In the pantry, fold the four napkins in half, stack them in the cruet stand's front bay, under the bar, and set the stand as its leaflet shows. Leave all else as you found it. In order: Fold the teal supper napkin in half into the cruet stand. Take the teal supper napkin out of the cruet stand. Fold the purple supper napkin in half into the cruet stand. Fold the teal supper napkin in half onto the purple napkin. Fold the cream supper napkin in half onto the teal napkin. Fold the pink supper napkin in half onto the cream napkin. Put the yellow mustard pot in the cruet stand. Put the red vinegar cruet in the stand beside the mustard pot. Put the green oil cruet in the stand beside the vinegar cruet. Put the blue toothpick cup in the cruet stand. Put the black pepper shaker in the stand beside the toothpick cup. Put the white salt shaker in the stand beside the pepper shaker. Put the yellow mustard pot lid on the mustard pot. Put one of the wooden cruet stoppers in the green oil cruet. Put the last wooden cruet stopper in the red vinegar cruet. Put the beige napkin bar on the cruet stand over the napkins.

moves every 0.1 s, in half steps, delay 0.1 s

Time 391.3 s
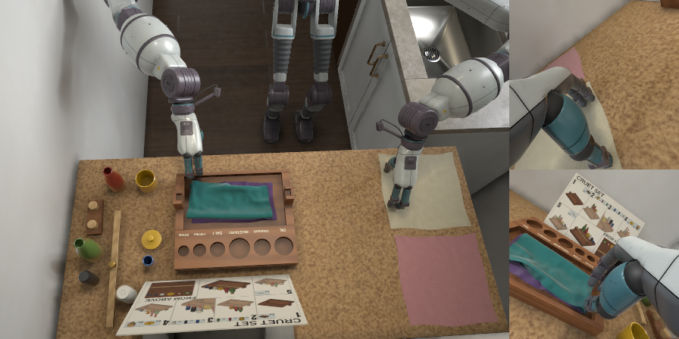C566 R461778370502596471505471405018t521538653i530577655m506577654e396737508 L618802366500600499497501600100t521502653i530382654m506382655e711722459

hold
hold
L500502500
L500504500
L500506500
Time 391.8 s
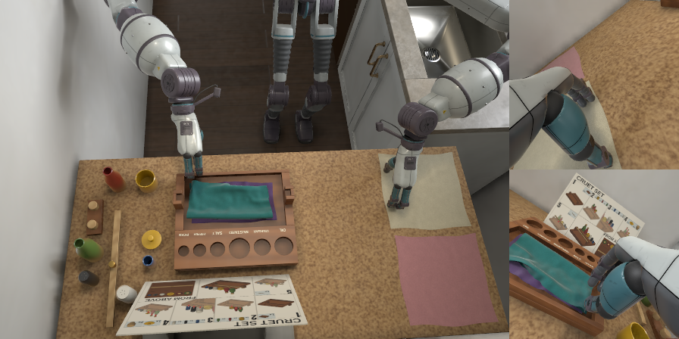C566 R461778370502596471505471405018t521538653i530577655m506577654e396737508 L619802366500600499497501600100t521502653i530382654m506382655e711722459

L500508500
hold
hold
L498508499
L494508500
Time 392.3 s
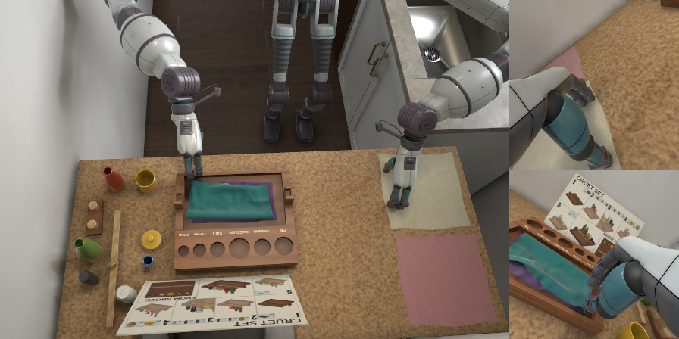C566 R461778370502596471505470405018t521538653i530577655m506577654e396737508 L618802366500600499497501600100t521502653i530382654m506382655e710722458

L488508501
L480508501
L472506503m501500500
L464506503t504499500
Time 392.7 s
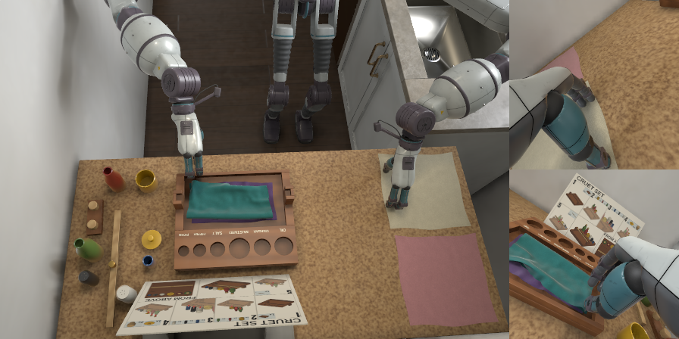C566 R461778370501596471505470405018t521538653i530577655m506577654e396737508 L616802366501600498497502600100t518503653i530382654m505381654e709723457

L462506504t505499500
L460506504
L458506504t505499501
L458506504t505500501
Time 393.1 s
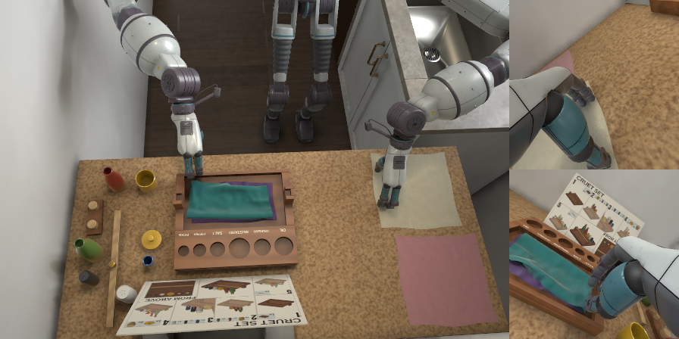C566 R461778370501596471505471405018t521538653i530577655m506577654e396737508 L609802367501600499497502600100t520502653i530382654m505381654e705724452

L458506504t506500501
L458508504
L456508505m501501500
L458506504
